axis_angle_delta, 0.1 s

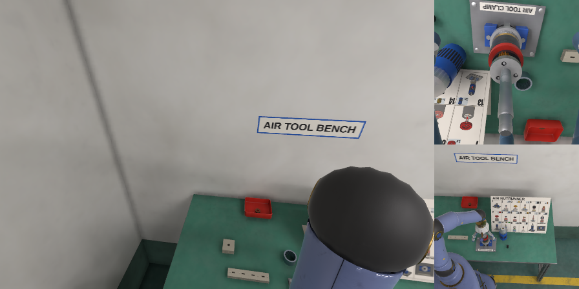R 227 -274 173, 0 0 -100, 76 65 0, 142, tips 0 -81 147, 70 40 147, -70 40 147. Base. Camera 27 125 789, 83 -25 -50, -28 -96 0

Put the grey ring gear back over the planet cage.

position: 0.0 0.0 0.2; rotation: -0.17 -0.11 -0.98 0.1; thumb: 0.0 0.5 0.0; index: -0.1 -0.1 0.0; middle: 0.1 0.0 0.0
base: 0.0 0.0 0.0
